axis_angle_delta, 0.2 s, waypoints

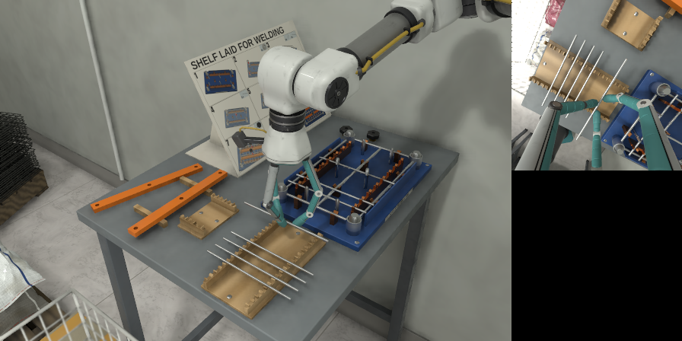R 395 -454 75, 2 2 -100, -67 -74 -3, 17, tips 0 -3 198, 18 10 200, -18 11 199. Base. Camera 468 234 640, -3 -84 -55, -100 5 -3

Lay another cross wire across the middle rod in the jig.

position: -4.1 -4.6 1.3; rotation: 0.80 -0.60 0.00 4.3; gripper: 0.3; thumb: 0.0 0.5 -0.1; index: -0.2 -0.3 -0.1; middle: 0.2 -0.3 -0.1
base: 0.0 0.0 0.0
